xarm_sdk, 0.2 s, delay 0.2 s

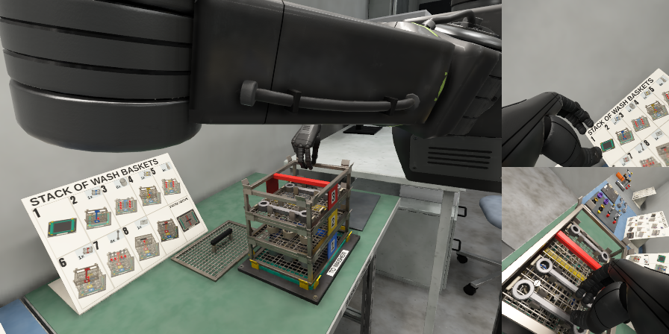R 382 -130 247, 4 -20 -98, 11 97 -19, 15, tips 13 25 105, 20 52 105, 6 53 105, -8 35 50, -18 33 44. L 560 279 435, 37 0 -93, -93 0 -37, 26, tips 13 -20 104, 20 -58 106, 5 -58 105, -8 -34 56, -18 -33 50. Base. Camera 44 579 502, 59 -75 -31, -80 -59 -8
right.set_servo_cartesian([382.3, -129.6, 246.8, -168.8, 3.3, 174.0])
right.set_gripper_position(163)
right.move_thumb(12.7, 24.7, 104.8)
right.move_index(20.4, 52.4, 105.2)
right.move_middle(5.7, 53.2, 105.4)
right.move_ring(-8.0, 34.9, 49.6)
right.move_little(-17.8, 33.5, 44.4)
left.set_servo_cartesian([559.8, 278.6, 435.0, -158.0, 0.0, -89.9])
left.set_gripper_position(270)
left.move_thumb(12.9, -20.2, 104.1)
left.move_index(20.4, -58.5, 105.6)
left.move_middle(5.1, -58.2, 105.1)
left.move_ring(-8.4, -34.1, 56.0)
left.move_little(-17.8, -33.1, 49.8)
base.move(0.0, 0.0, 0.0)

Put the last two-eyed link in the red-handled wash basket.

right.set_servo_cartesian([457.6, -133.8, 299.2, -173.0, 7.8, 157.5])
right.move_thumb(12.7, 24.7, 104.9)
right.move_index(20.5, 52.8, 105.3)
right.move_middle(5.7, 53.5, 105.4)
right.move_ring(-8.0, 33.5, 55.1)
right.move_little(-18.1, 33.2, 49.3)
left.set_servo_cartesian([559.9, 279.0, 435.0, -158.0, 0.0, -89.9])
left.set_gripper_position(268)
left.move_thumb(12.9, -20.2, 104.9)
left.move_index(20.3, -58.0, 105.1)
left.move_middle(5.1, -58.4, 105.1)
left.move_ring(-8.5, -34.2, 55.8)
left.move_little(-17.2, -32.5, 49.4)
base.move(-0.1, 0.0, 0.0)
